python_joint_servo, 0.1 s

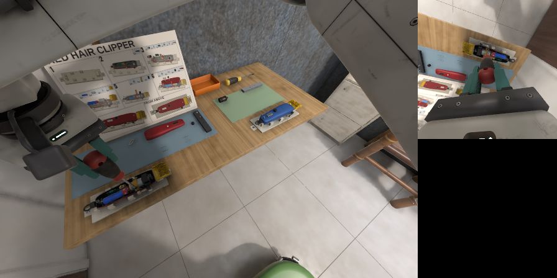R joints 15 109 -88 119 105 -82 74, 710 289 1059, 3 2 -100, -49 87 0, 31. Torso joints 393. Base. Head -28 54. Camera 506 161 1304, 51 -27 -81, -47 -88 0
arm.servo_j([0.269, 1.897, -1.542, 2.079, 1.840, -1.427, 1.292])
arm.gripper.move(0.031)
torso.move(0.393)
base.move(0.000, 0.000, 0.000)
head.move(-0.488, 0.950)

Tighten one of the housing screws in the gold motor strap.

arm.servo_j([0.251, 1.951, -1.588, 2.071, 1.869, -1.383, 1.802])
arm.gripper.move(0.021)
torso.move(0.392)
